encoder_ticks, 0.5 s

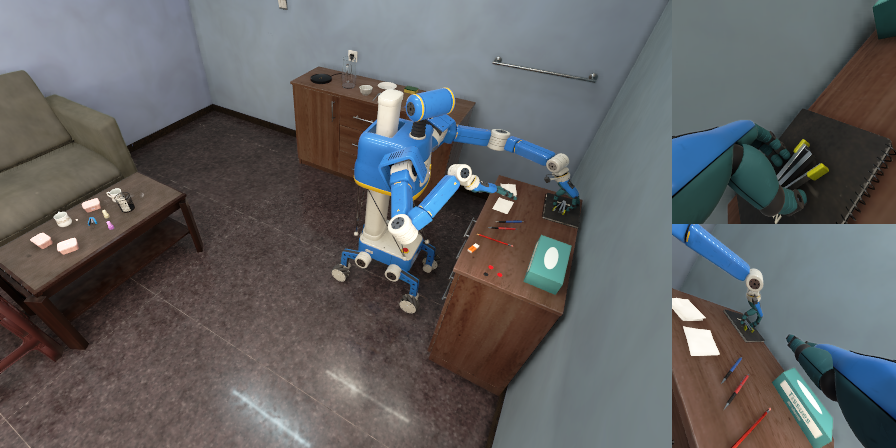R joints 33 72 1 140 71 -80 40, 466 -197 448, 27 11 -96, 88 37 29, 30, tips 55 104 74, 27 144 97, 5 154 102. L joints 77 40 -58 58 67 -62 22, 781 163 311, 0 0 -100, -98 19 0, 46, tips 15 -16 124, 21 -77 125, 4 -78 125. Torso joints 405. Base. Camera 497 -1564 1427, -37 64 -68, 86 50 1
2418,2869,2064,3645,2856,1138,2501,30,55,104,74,27,144,97,5,154,102,2920,2508,1383,2707,2806,1348,2303,46,15,-16,124,21,-77,125,4,-78,125,405,0,0,2048

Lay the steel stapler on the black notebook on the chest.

2419,2869,2063,3645,2856,1137,2502,29,55,104,74,27,143,97,5,154,102,2968,2579,1423,2818,2828,1239,2342,46,15,-16,124,21,-77,125,4,-78,125,405,0,0,2048
